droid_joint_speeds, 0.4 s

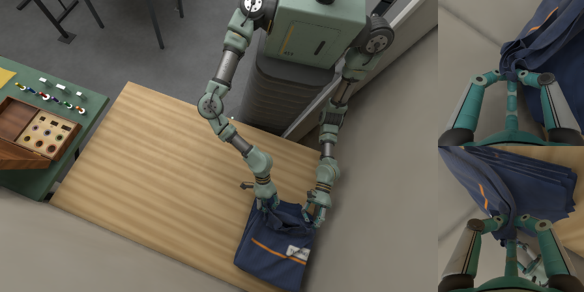R joints 65 15 -89 76 -159 47 102, 663 40 931, 61 40 -68, -74 61 -30, 7, tips 0 -14 146, 9 6 144, -7 6 144. L joints 17 8 -3 79 -154 20 -140, 689 235 933, 98 -13 -17, -19 -91 -37, 5, tips 0 12 145, 8 -7 144, -9 -3 143. Torso joints 487. Base. Camera 744 -195 1822, -33 -4 -94, -23 97 4

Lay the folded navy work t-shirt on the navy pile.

[-0.06, -0.02, -0.05, -0.07, 0.01, -0.09, 0.07, 1.00, 0.000, 0.000, 0.000, 0.000, 0.000, 0.000, 0.000, 0.000, 0.000, -0.04, -0.01, 0.02, -0.03, -0.05, 0.06, 0.01, 1.00, 0.000, 0.000, 0.000, 0.000, 0.000, 0.000, 0.000, 0.000, 0.000, 0.001, 0.000, 0.000, 0.000]
